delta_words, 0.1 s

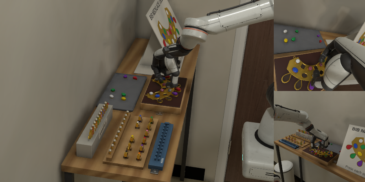R 136 782 1577, 2 100 0, -54 1 84, 16, tips 26 38 160, 25 88 156, 9 62 105, -14 57 94, -30 55 84. Base. Camera 1685, 2 46 89, 100 -4 0

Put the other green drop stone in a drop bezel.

R left 53 up 2 near 6 ccw 19 tipleft 1 close 7t499506496i500500500m500500499r500500500l500501499 B500500500
